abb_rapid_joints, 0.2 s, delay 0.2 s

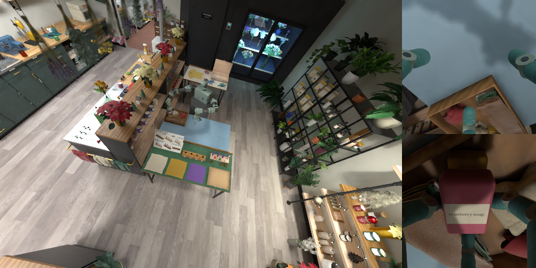R joints 81 38 -78 70 -122 106 28, 602 -255 81, -1 21 -98, -85 51 11, 53, tips 0 -37 146, 29 15 146, -29 16 146. L joints 117 35 -110 82 -103 108 31, 555 230 240, 0 0 -100, 93 37 0, 99, tips 0 58 147, 50 -29 147, -50 -29 146. Torso joints 317. Base. Camera 1789 834 1896, -54 -20 -82, -56 81 18
T_ROB_R: MoveAbsJ [81.5,38.1,-78.1,69.6,-122.2,106.5,28.4], vmax, fine, tool0;
T_ROB_R: g_MoveTo 52.9;
T_ROB_R: Set_thumb [0.0,-37.4,145.8];
T_ROB_R: Set_index [29.2,15.3,145.6];
T_ROB_R: Set_middle [-29.1,15.5,145.9];
T_ROB_L: MoveAbsJ [116.5,34.7,-110.1,82.3,-102.7,107.6,30.6], vmax, fine, tool0;
T_ROB_L: g_MoveTo 99.2;
T_ROB_L: Set_thumb [0.0,57.7,146.8];
T_ROB_L: Set_index [49.8,-28.7,146.9];
T_ROB_L: Set_middle [-50.0,-28.6,146.3];
Set_torso [316.5];
Set_base [0.0,0.0,0.0];

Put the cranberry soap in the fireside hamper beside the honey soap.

T_ROB_R: MoveAbsJ [80.2,38.2,-77.9,69.6,-122.3,105.2,28.7], vmax, fine, tool0;
T_ROB_R: g_MoveTo 37.9;
T_ROB_R: Set_thumb [1.0,-22.2,141.1];
T_ROB_R: Set_index [16.0,1.5,139.6];
T_ROB_R: Set_middle [-21.5,9.7,143.7];
T_ROB_L: g_MoveTo 99.5;
T_ROB_L: Set_thumb [0.0,57.9,146.8];
T_ROB_L: Set_index [49.8,-28.6,146.7];
T_ROB_L: Set_middle [-50.3,-28.8,146.3];
